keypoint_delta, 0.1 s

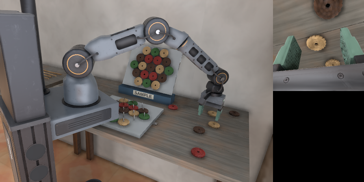R 364 437 847, 0 100 0, -82 0 57, 68. Base. Camera 524, 2 37 93, 100 -6 0

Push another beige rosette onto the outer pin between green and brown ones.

R528501488500500499500501500 B500500500
